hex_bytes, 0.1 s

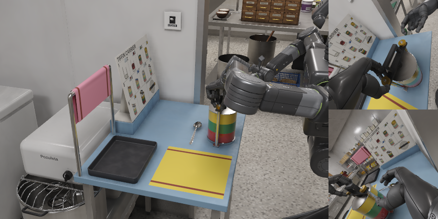R 316 655 1484, -40 21 -89, -91 0 41, 40, tips 15 20 124, 24 75 125, 6 74 125, -10 41 66, -21 39 59. L 220 627 1276, 0 100 0, 48 0 -88, 19, tips 15 -27 124, 24 -63 126, 6 -61 125, -10 -43 56, -22 -42 50. Base. Camera 1642, 0 45 89, 100 0 0

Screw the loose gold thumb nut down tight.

800800800800800800951800800800800800800800800800800800800800800800800800800800800800F4B800800800800800800800800800800800800800800800800800800
